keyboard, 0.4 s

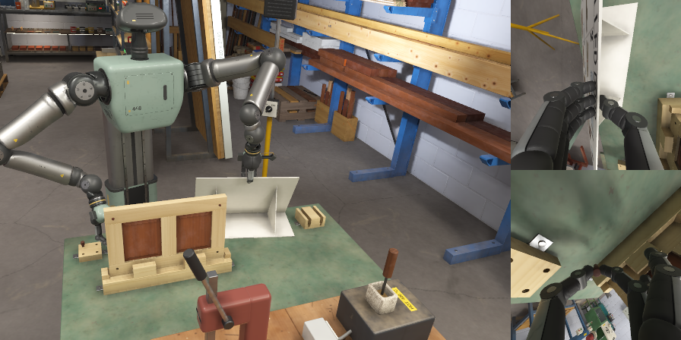R -460 961 1262, 42 77 -49, 86 -51 -8, 6, tips 0 -12 144, 23 78 145, 0 12 146, -23 77 145. L 32 774 1493, -3 95 31, 8 31 -95, 0, tips 0 8 145, 23 -9 146, 0 -7 146, -23 -6 146. Base. Camera 1033, 3 44 90, 100 -7 0

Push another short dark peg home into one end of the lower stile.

R> d12 r1 s18 k14 e3 l7 x6
